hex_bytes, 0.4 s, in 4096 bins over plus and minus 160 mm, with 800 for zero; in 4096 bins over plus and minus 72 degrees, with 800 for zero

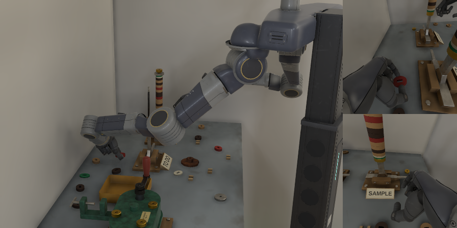R 65 703 1891, -22 87 -45, -90 1 44, 25, tips 16 19 107, 16 74 107, 6 44 74, -10 41 66, -21 39 59. L -181 751 1596, 48 87 14, 28 0 -96, 13, tips 18 -26 107, 17 -65 108, 7 -44 63, -10 -42 56, -22 -41 51. Base. Camera 782, 0 34 94, 100 -1 0

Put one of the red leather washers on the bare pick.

800800800800800800BED8008008008008008008008008008008008008008008009708C150B8977FB6F3FFF800800800800800800800800800800800800800800800800800800
